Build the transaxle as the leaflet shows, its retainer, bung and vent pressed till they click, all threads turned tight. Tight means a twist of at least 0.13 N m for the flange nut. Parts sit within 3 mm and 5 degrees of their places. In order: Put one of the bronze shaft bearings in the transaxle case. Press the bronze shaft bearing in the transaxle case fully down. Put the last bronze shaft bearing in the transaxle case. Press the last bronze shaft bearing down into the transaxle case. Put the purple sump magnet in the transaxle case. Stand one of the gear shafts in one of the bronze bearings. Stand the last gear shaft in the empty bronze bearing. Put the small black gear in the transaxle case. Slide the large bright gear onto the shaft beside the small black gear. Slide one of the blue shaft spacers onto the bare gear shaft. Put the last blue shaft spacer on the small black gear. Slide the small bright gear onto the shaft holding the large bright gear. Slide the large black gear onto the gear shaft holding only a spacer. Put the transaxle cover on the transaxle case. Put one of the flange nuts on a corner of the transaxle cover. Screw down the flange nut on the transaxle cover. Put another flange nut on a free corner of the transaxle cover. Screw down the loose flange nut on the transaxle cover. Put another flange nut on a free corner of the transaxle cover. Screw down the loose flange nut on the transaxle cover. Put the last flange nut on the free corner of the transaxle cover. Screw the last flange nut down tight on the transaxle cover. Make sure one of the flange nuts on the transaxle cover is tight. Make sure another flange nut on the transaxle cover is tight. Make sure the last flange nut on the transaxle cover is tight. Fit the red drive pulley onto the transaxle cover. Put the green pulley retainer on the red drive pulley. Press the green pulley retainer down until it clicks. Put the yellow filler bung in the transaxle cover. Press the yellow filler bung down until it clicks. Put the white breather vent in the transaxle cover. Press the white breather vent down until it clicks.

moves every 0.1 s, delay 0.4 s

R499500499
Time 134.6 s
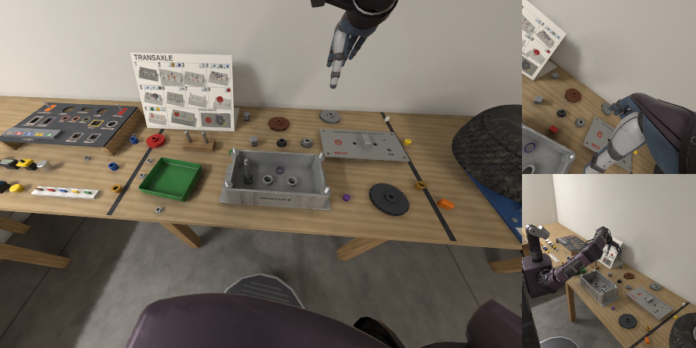C553 R536540350500600500520500598080t513490603i518589604m503590605r489590602l476588586e576499275 E512554

hold
Re501498501
Re501495501
Re502493501
Re502491502
Re503489503
Re503488503
R498501500e503487504
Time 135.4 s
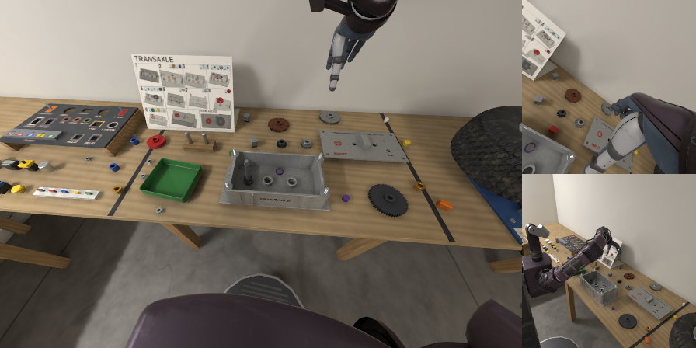C553 R536542350500600500520500598080t513490603i518589604m503590605r489590602l476588586e576500276 E512554

Re503486504
Re503485504
Re503486504
Re502486504
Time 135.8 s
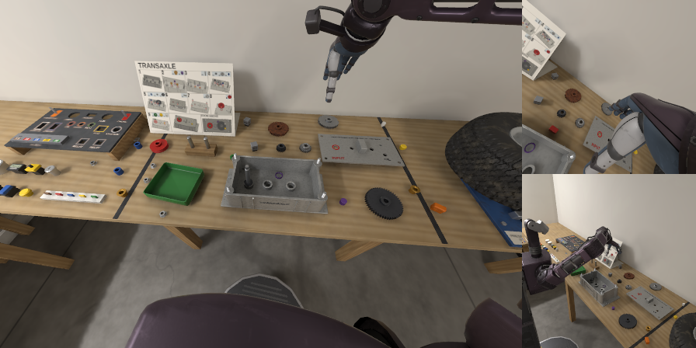C553 R536549350500600500520500598080t513490603i518589604m503590605r489590602l476588586e578502276 E512554

Re502486504
R498499499e502487505
Re502488504
R499499499e501490503
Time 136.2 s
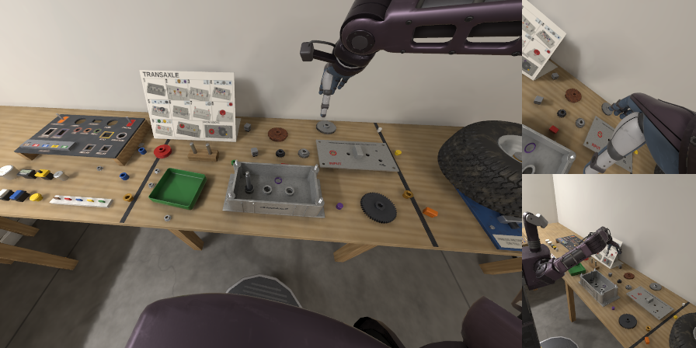C553 R536558351500600500520500598080t513490603i518589604m503590605r489590602l476588586e578505278 E512554

Re501492503
Re501494502
hold
hold
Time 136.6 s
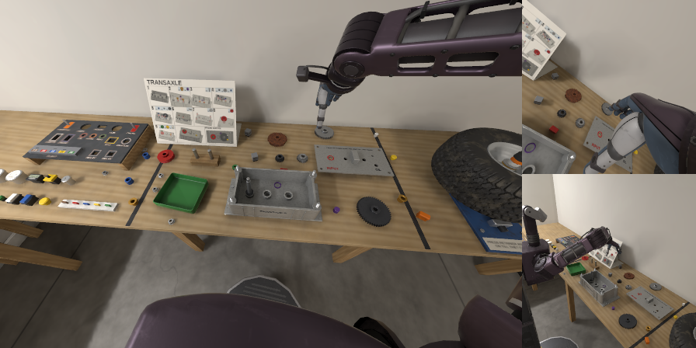C553 R536567350500600500520500598080t513490603i518589604m503590605r489590602l476588586e579508280 E512554

hold
hold
R499498499
R500499499 B500500501
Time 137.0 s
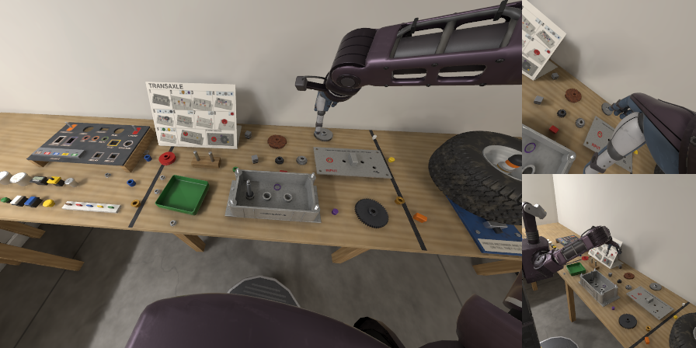C553 R536570350500600500520500598080t513490603i518589604m503590605r489590602l476588586e579508281 E512554

R501499498 B500500503
R503499498500501500500 B500500505
R505499497500502500500 B500500506
R506499497500502500500 B500500508
R508499496500502500500 B500500510
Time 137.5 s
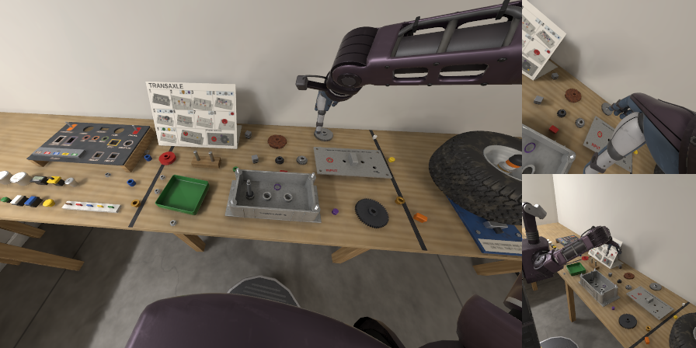C553 R537570350500600500520500598080t513490603i518589604m503590605r489590602l476588586e579508281 E512554

R509499495500502499500 B500500511
R510500495500503499500 B500500513
R512500495500503500500 B500500515
R513499494500503500500 B500500516
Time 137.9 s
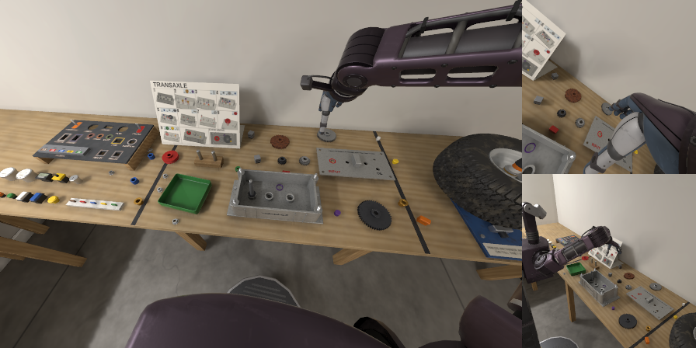C553 R539569349500600500522500598080t513490603i518589604m503590605r489590602l476588586e581508280 E512554

R514499493500503500500e509498491 B500500517
R515499492500504500500 B500500518
R516499492500504500500 B500500519
R517500491500504500500 B500500521
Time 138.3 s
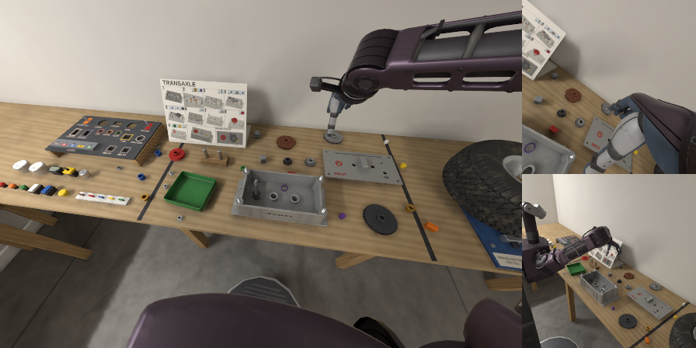C553 R545570348500600500526500597080t513490603i518589604m503590605r489590602l476588586e584509277 E512554

R518500490500505499500 B500500522
R518499490500505499500 B500500522
R518499489500505500500 B500500523
R518499488500505500500 B500500524
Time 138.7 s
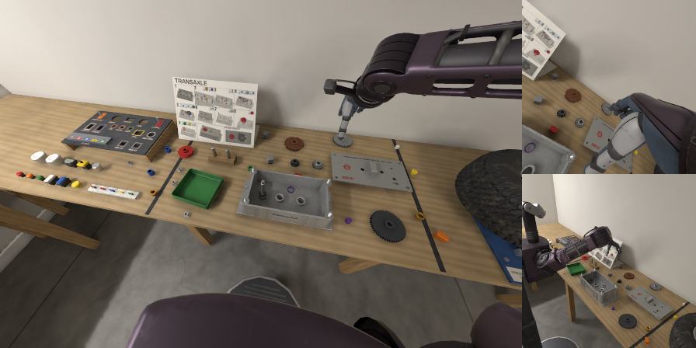C553 R552570345500600500531500595080t513490603i518589604m503590605r489590602l476588586e589509273 E512554

R518500488500505500500e511501485 B500500524
R519500488500505500500e511501484 B500500524
R519499487500505500500e511502484 B500500524
R519499487500505499500 B500500524
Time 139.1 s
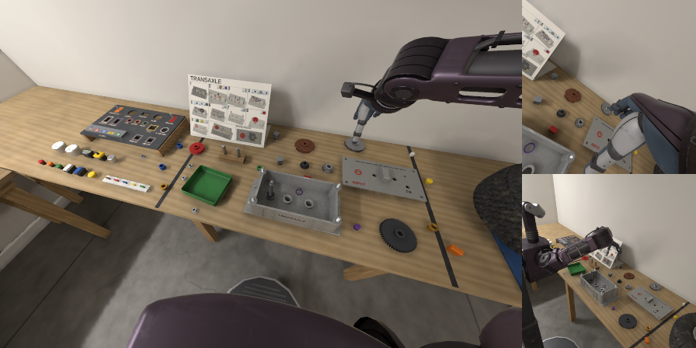C553 R560570340500600500538500592080t513490603i518589604m503590605r489590602l476588586e594510267 E512554

R519499487500505499500 B500500525
R517500486499504500500 B500500524
R517500486499505500500 B500500524
R516500486500505500500 B500500523
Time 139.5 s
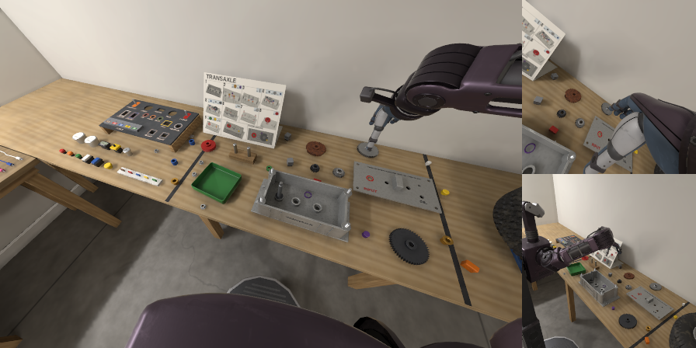C553 R569570335500600500545500589080t513490603i518589604m503590605r489590602l476588586e599512261 E512554

R516499486500505500500 B500500523
R515499487500504500500 B500500522
R514499487500504499500 B500500521
R514500487500504499500 B500500520
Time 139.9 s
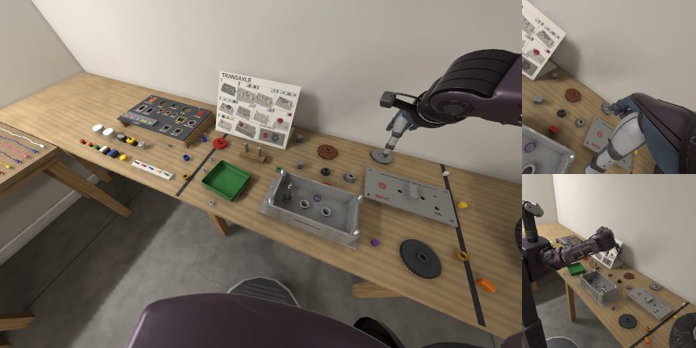C553 R577570330500600500551500586080t513490603i518589604m503590605r489590602l476588586e603514254 E512554

R513500487500504500500e505505485 B500500519
R511500488500504500500e505505486 B500500518
R510499489500503500500 B500500517
R509499490500503500500 B500500516
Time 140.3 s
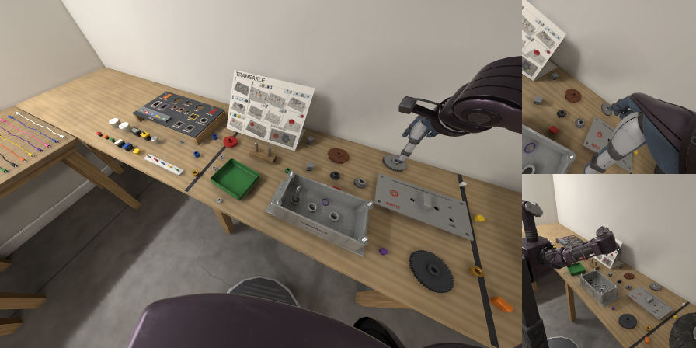C553 R584570324500600500556500583080t513490603i518589604m503590605r489590602l476588586e607517247 E512554

R508499491499503500500 B500500514
R507500492499503499500 B500500512
R506500493 B500500510
R504499494500501500500 B500500509
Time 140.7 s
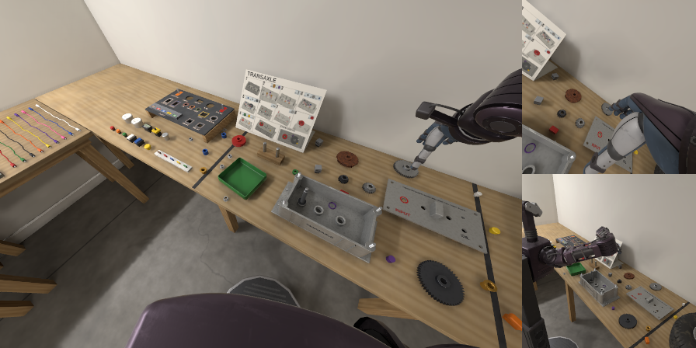C553 R589570319500600500560500580080t513490603i518589604m503590605r489590602l476588586e609520242 E512554

R503499495500502500500 B500500507
R503500496 B500500505
R501500497 B500500503
B500500502
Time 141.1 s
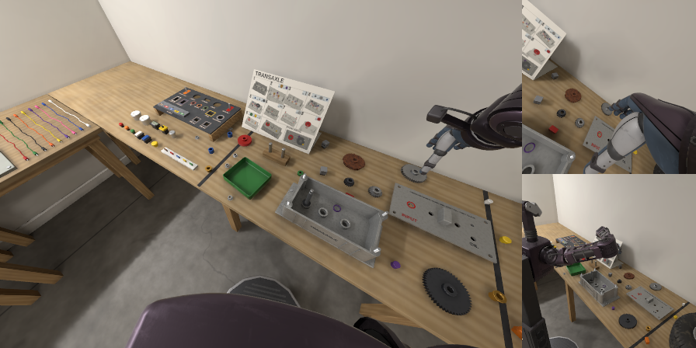C553 R592570316500600500563500578080t513490603i518589604m503590605r489590602l476588586e611523238 E512554

hold
hold
hold
E490499
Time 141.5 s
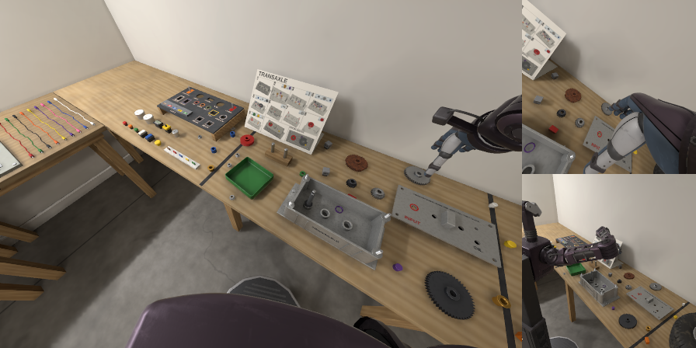C553 R594570315500600500564500577080t513490603i518589604m503590605r489590602l476588586e611524237 E512554

E465496
E432492
E406489
E397488
E410490
E440493
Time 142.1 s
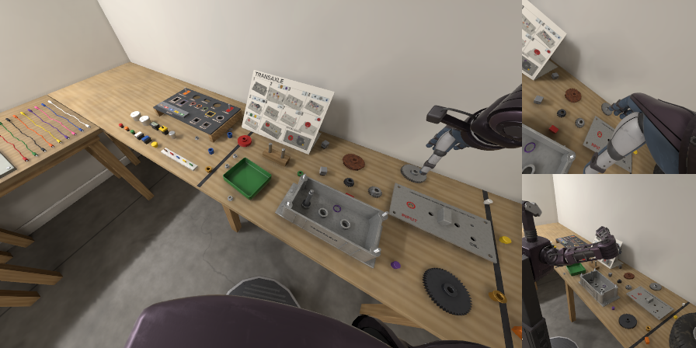C552 R590570319500600500561500579080t513490603i518589604m503590605r489590602l476588586e611524242 E509553

hold
hold
hold
hold
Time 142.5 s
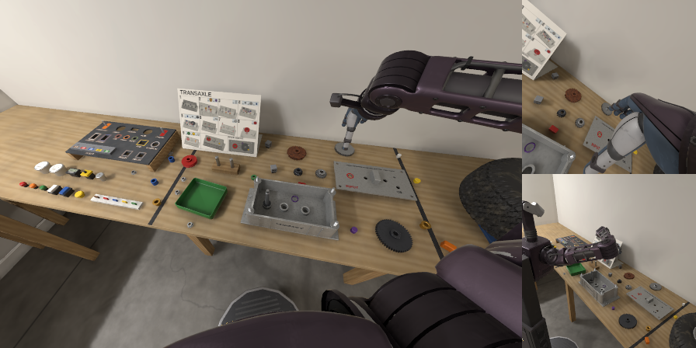C550 R549571347500600500525500597080t513490603i518589604m503590605r489590602l476588586e599525284 E486551

hold
hold
R488500499
R476500500
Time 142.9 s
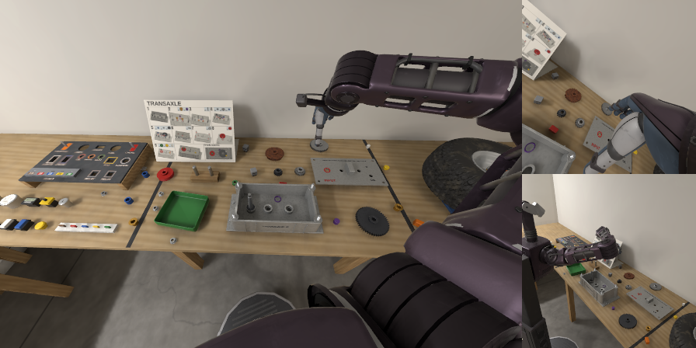C549 R536571351500600500515500599080t513490603i518589604m503590605r489590602l476588586e592526294 E480550

R463499501
R458499501
R460500500e468480518
R467500499e473484513
R475499499
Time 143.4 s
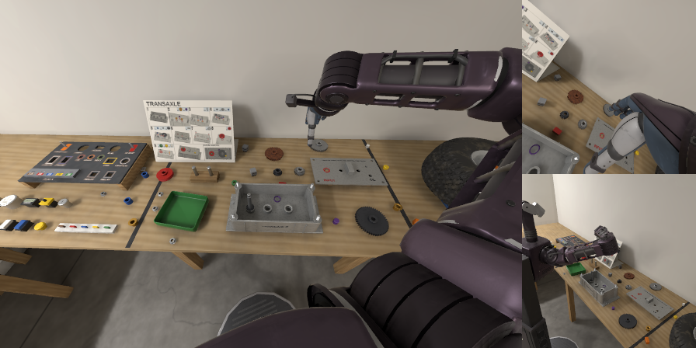C549 R530572352500600500515500599080t513490603i518589604m503590605r489590602l476588586e588522297 E480550

R482499500
R490499499
hold
hold
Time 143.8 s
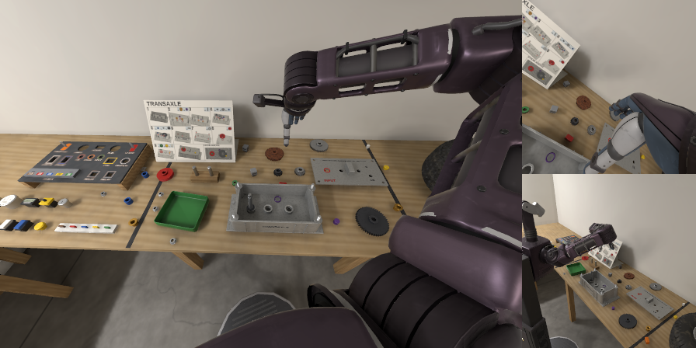C549 R515572352501600500515500599080t513490603i518589604m503590605r489590602l476588586e575514305 E480550

hold
hold
hold
R498499499
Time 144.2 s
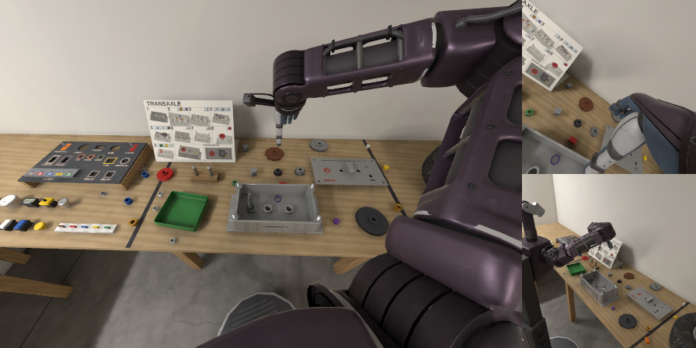C549 R511572352500600500515500599080t513490603i518589604m503590605r489590602l476588586e571512307 E480550

hold
hold
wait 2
R498499501502497500500
R495497504504493499500
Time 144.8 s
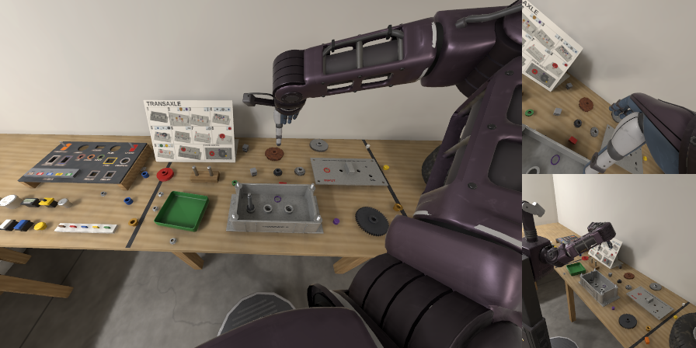C549 R511571352500600500515500599080t513490603i518589604m503590605r489590602l476588586e571512307 E480550

R492495507506488497500
R489492511509482496500
R486489513513477494500
R483486515516472492500e503500498
R480484515520468489500
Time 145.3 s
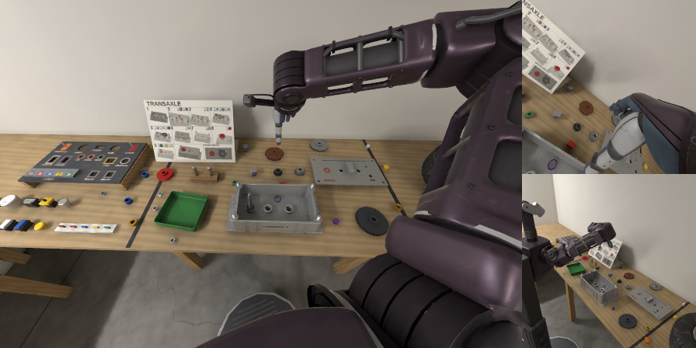C549 R510571353501600504508496600080t513490603i518589604m503590605r489590602l476588586e571513307 E480550

R478480514524464486500
R476478512528461482500
R473475508533458478500
R471474502537457474500
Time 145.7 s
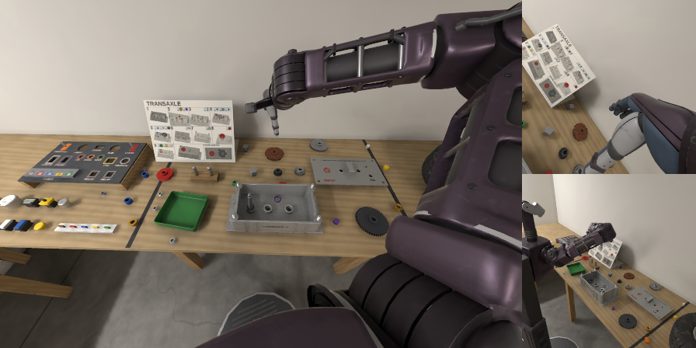C549 R504566360506597525470478593080t513490603i518589604m503590605r489590602l476588586e571513307 E480550

R469474496542456470500
R469475488548455467500
R469478480553454465500
R472485473557455463500
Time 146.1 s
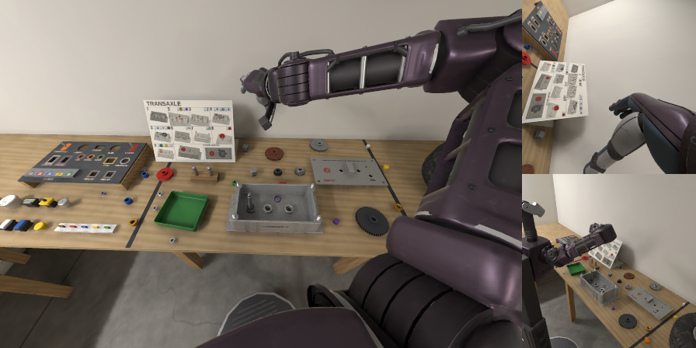C549 R494555366504574567419464546080t513490603i518589604m503590605r489590602l476588586e573514306 E480550

R476493466561455462500
R481501462564456462500
R487507462567458464500
R494513465567459465500e506507499
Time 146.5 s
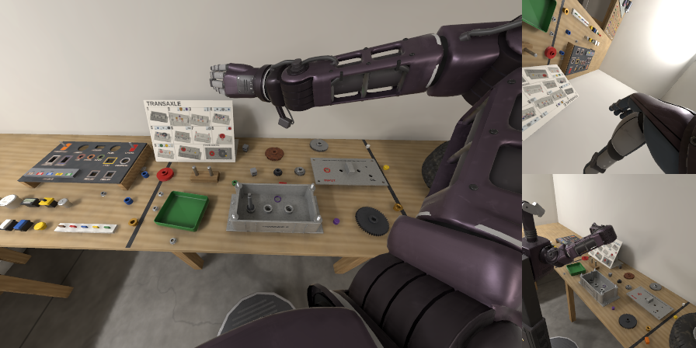C549 R480543362471517594405506470080t513490603i518589604m503590605r489590602l476588586e574515306 E480550

R501517471565461467500e505503498
R506520477564461468500e505503498
R512524483561462469500e503502498
R518527491557464469500e504501497
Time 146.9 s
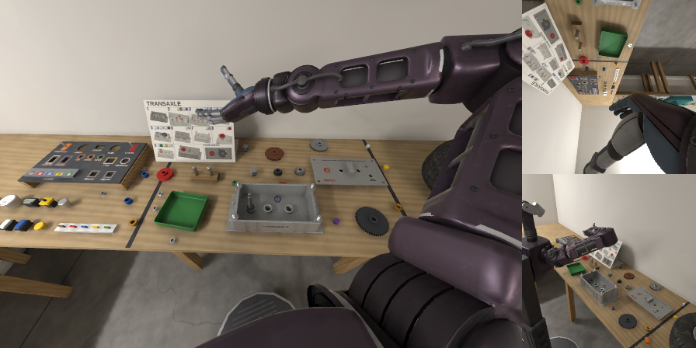C549 R472543345417474549455584469080t513490603i518589604m503590605r489590602l476588586e577518306 E480550

R523528498553465469500e504501497
R528527504549466468500
R530524510543469468500
R532520515539472468500
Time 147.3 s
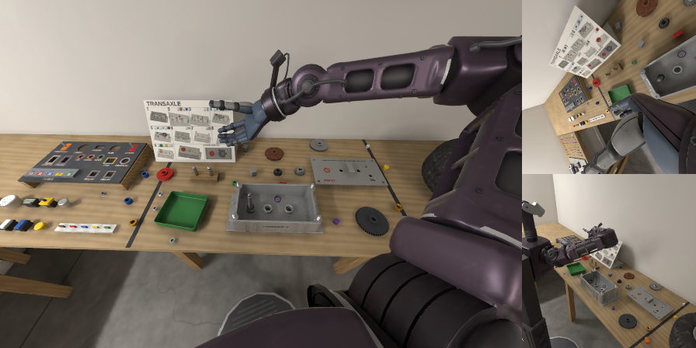C549 R475554334402505481496590544080t513490603i518589604m503590605r489590602l476588586e579519305 E480550

R531514518533475470500e503502499
R531509519529478471500e504503499
R529506519525482473500e503502499
R525503517520485477500e502500498
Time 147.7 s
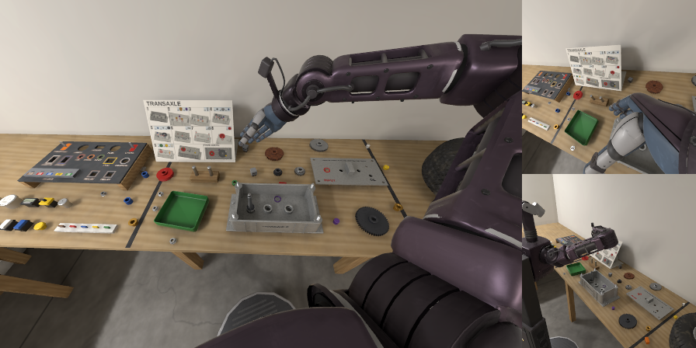C549 R489567337434567464493542591080t513490603i518589604m503590605r489590602l476588586e580519303 E480550

R521500514516488480500e501500498
R516498511512491484500e501501499
R511498508508494489500
R507499505505497493500
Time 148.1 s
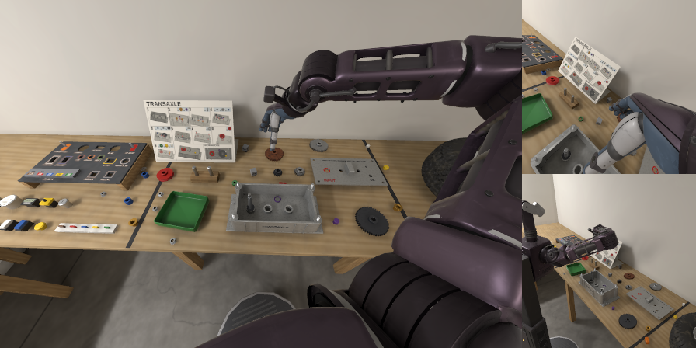C549 R503572346477596485474509596080t513490603i518589604m503590605r489590602l476588586e581519303 E480550

hold
hold
hold
hold
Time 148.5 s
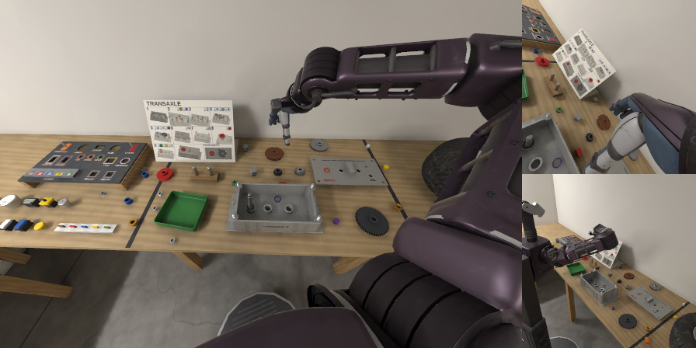C549 R511571352498600499464500593080t513490603i518589604m503590605r489590602l476588586e582519302 E480550

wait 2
Ri501500500r500487501l500496502
Ri502500500m501500500r500463494l502476506
Rm502500500r502447471l505451493
Rr502460455l506450469
Rr502482462l504472462
Rl501494471
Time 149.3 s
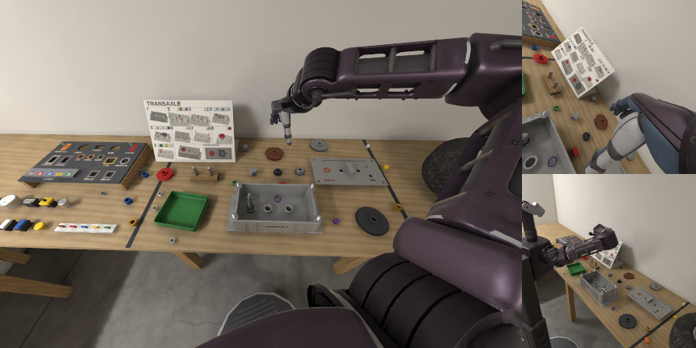C549 R511571352500600500463500593080t513490603i518589604m503590605r489587603l476587586e582519302 E480550

Rl500501489
Rt500503501i500496501m500496500r500500498l500500496
Rt500512501i500485501m500488500
Rm500488500r500500499
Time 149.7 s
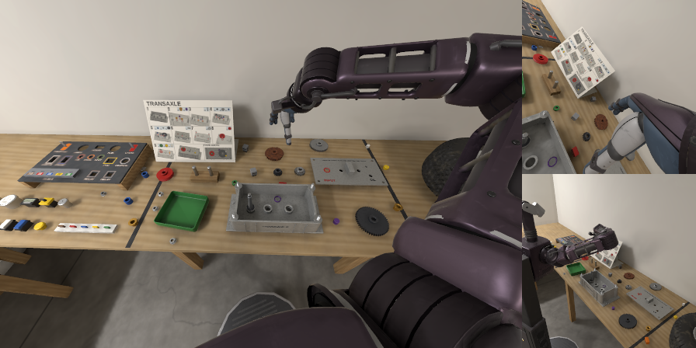C549 R511571352500600500463500593080t513490603i520589604m505590605r491534567l482533570e582519302 E480550

Rt500512500i500489500m500488500
Rt500511500m500488500
Rt500506500i500495500m500495500
Rt500506500i500496500m500495500
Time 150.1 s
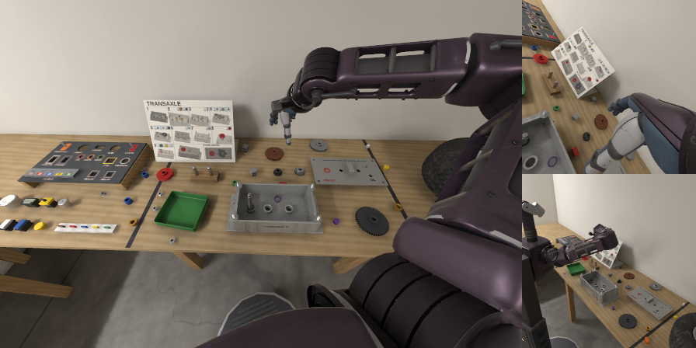C549 R511571352500600500463500593078t513493604i520583606m505585605r492534556l482533551e582519302 E480550

Ri500496500m500497500
Rt500510499i500497500m500494499r500500499l501500499
Rt500501500m500499500
hold
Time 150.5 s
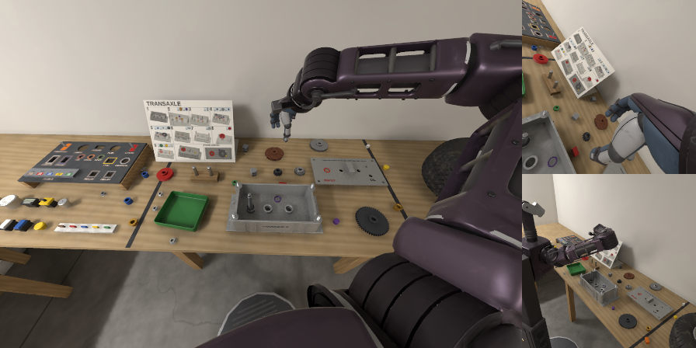C549 R511571352500600500463500593051t513508605i520572606m505570605r492534556l482533551e582519302 E480550

hold
Rr500500501 B499499500
B497495500
B494489500
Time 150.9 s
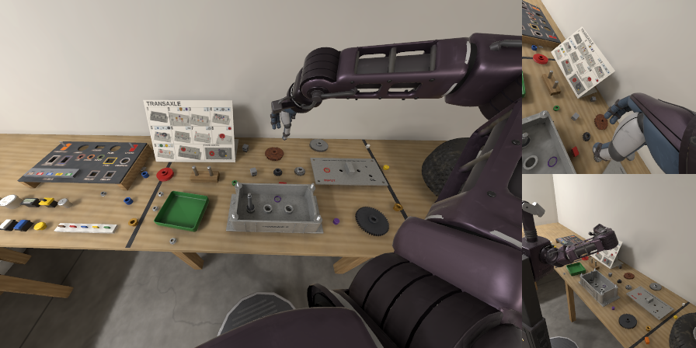C549 R511571352500600500463500593042t513512604i520567605m505567605r492534555l482533550e582519302 E480550

B490483500
B485476500
B481470500
B478464500
R500499498 B475459500
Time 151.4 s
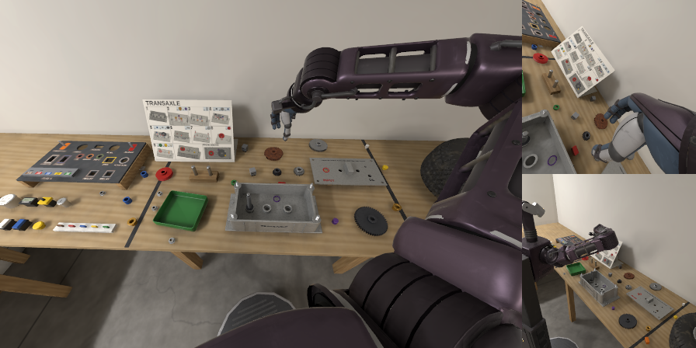C549 R512571352500600500463500593044t513511605i520567605m505568605r492534556l482533550e583519302 E480550

B472455501
B470451501
B468447500
B466444500
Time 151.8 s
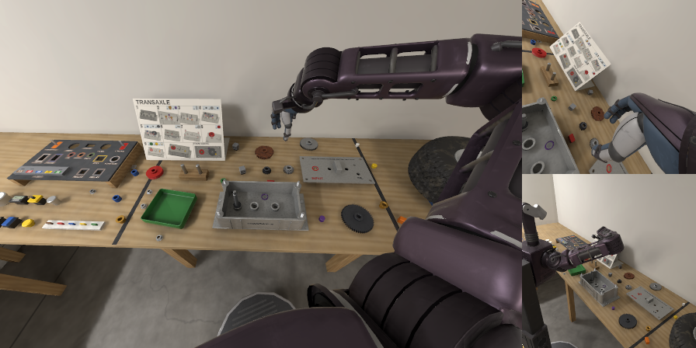C549 R512571352500600500463500593044t513511605i520567605m505568605r492534556l482533550e583519302 E480550

B464442500
B462440500
B463440500
B462438501
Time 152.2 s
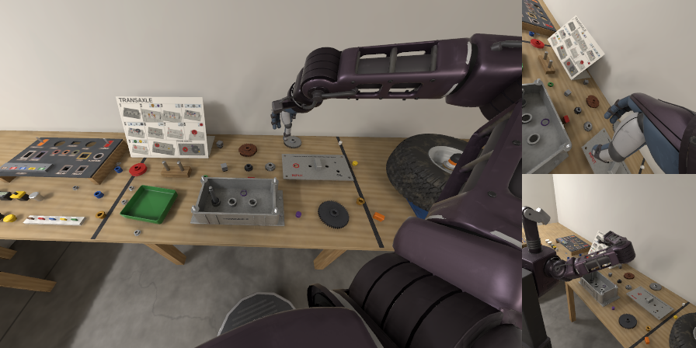C549 R512571352500600500463500593044t513511605i520567605m505568605r492534556l482533550e582519302 E480550

B463439501
B463440500
B464442500
B466445500
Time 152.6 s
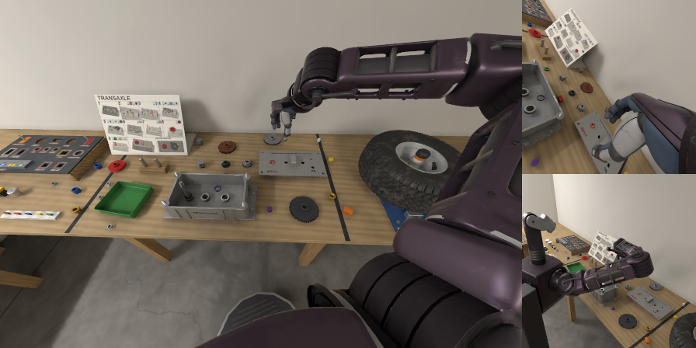C549 R512571352500600500463500593044t513511605i520567605m505568605r492534556l482533550e582519302 E480550

B468448500
B470451500
B473456500
B475460500
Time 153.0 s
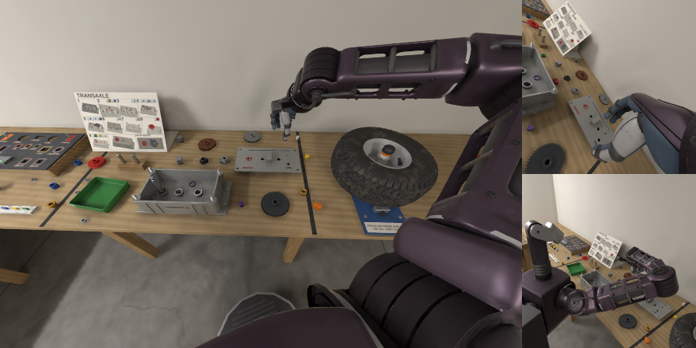C549 R511571352500600500463500593044t513511605i520567605m505568605r492534556l482533550e581519302 E480550

B479466500
B482471501
B486478500
B490483500
